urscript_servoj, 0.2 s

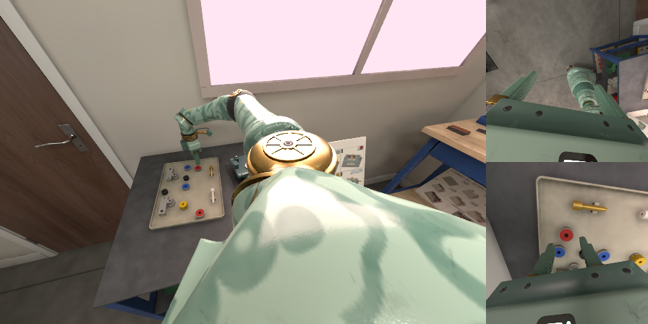R joints 83 67 -105 59 -101 78 -79, 447 -589 77, 0 1 -100, -72 69 1, 48. L joints 134 52 -111 88 158 -127 79, 468 334 424, 0 0 -100, 0 -100 0, 110. Torso joints 403. Base. Head -74 42. Camera 68 -80 597, 20 -71 -67, -96 -27 0
servoj([1.4494, 1.1695, -1.8357, 1.0219, -1.7681, 1.3675, -1.3720]) # right
rq_move(145) # right
servoj([2.3412, 0.9000, -1.9453, 1.5367, 2.7597, -2.2086, 1.3796]) # left
rq_move(0) # left
set_torso([0.403])
set_base([0.000, 0.000, 0.0000])
set_head([-1.3001, 0.7393])

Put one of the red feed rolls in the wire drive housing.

servoj([1.4215, 1.1587, -1.8291, 1.0080, -1.7542, 1.3336, -1.3634]) # right
servoj([2.3405, 0.9004, -1.9453, 1.5354, 2.7601, -2.2088, 1.3787]) # left
set_base([0.000, 0.000, 0.0005])
